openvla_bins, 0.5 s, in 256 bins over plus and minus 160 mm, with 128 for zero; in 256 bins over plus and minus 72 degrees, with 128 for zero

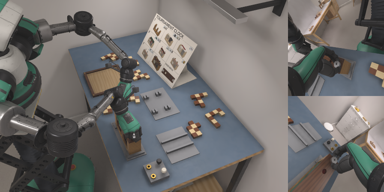R -45 177 1190, 0 71 71, 64 54 -55, 17, tips 15 29 124, 24 61 126, 6 60 125, -10 43 56, -22 42 51. L -119 52 1318, 0 71 71, 34 -66 67, 17, tips 14 -30 124, 24 -61 125, 6 -64 125, -11 -43 56, -22 -42 51. Base. Camera 1096, 0 -71 -70

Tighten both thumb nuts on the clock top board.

127 128 128 128 149 149 5 128 129 127 128 127 128 128 127 128 128 128 128 128 128 128 128 128 127 128 150 150 6 129 128 129 128 128 128 128 128 128 128 128 128 128 128 128 128 128 128
